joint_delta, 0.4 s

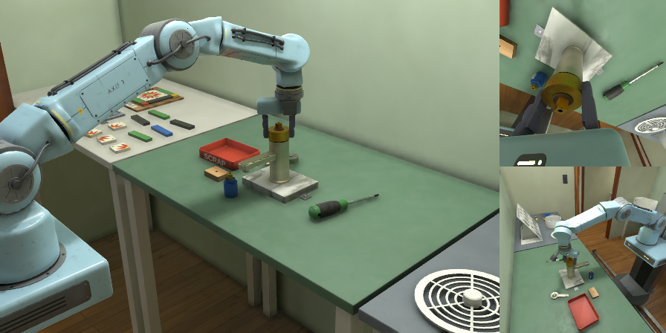R joints -7 65 -15 46 -9 83 104, 759 23 148, 0 1 -100, 74 -67 -1, 51. Torso joints 587. Base. Camera -192 -950 680, 59 70 -42, 75 -66 -4

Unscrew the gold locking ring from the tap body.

R511510560465434515206491 B500500500
